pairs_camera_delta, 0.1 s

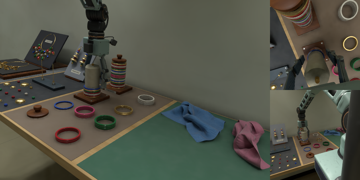R -171 -36 893, -9 94 34, 78 27 -56, 90. Base. Camera 355, 9 -94 -34

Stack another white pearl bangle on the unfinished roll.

position x=+25 y=-11 z=+17 rotation rx=+0.8 ry=+0.3 rz=-0.6 | base forward=+0 left=+0 turn_left=+0.0
